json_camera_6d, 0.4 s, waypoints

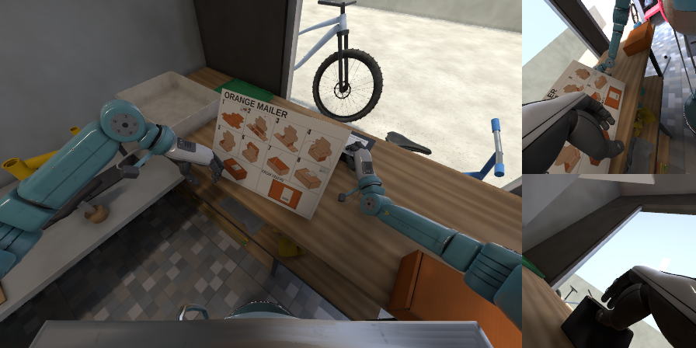R 323 -78 718, -2 -39 92, -1 -92 -39, 13, tips 16 32 124, 21 61 125, 4 60 125. L -148 14 521, 0 61 79, -97 18 -14, 31, tips 15 -24 125, 21 -70 125, 4 -70 125. Base. Head 0 52. Camera 596, 0 -62 -79
{"right": {"position": [0.323, -0.078, 0.718], "rotation": [-1.000, 0.015, -0.012, -0.009, -0.921, -0.389], "gripper": 0.013, "thumb": [0.016, 0.032, 0.124], "index": [0.021, 0.061, 0.125], "middle": [0.004, 0.060, 0.125]}, "left": {"position": [-0.148, 0.014, 0.521], "rotation": [0.223, 0.769, -0.599, -0.975, 0.176, -0.136], "gripper": 0.031, "thumb": [0.015, -0.024, 0.125], "index": [0.021, -0.070, 0.125], "middle": [0.004, -0.070, 0.125]}, "base": [0.000, 0.000, 0.000], "head": [0.001, 0.907]}

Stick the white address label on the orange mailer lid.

{"right": {"position": [0.323, -0.078, 0.718], "rotation": [-1.000, 0.015, -0.012, -0.009, -0.921, -0.389], "gripper": 0.000, "thumb": [0.015, 0.038, 0.124], "index": [0.021, 0.053, 0.125], "middle": [0.004, 0.052, 0.125]}, "left": {"position": [-0.148, 0.014, 0.521], "rotation": [0.223, 0.769, -0.599, -0.975, 0.176, -0.136], "gripper": 0.031, "thumb": [0.015, -0.024, 0.124], "index": [0.021, -0.069, 0.125], "middle": [0.004, -0.070, 0.125]}, "base": [0.000, 0.000, 0.000], "head": [0.002, 0.907]}
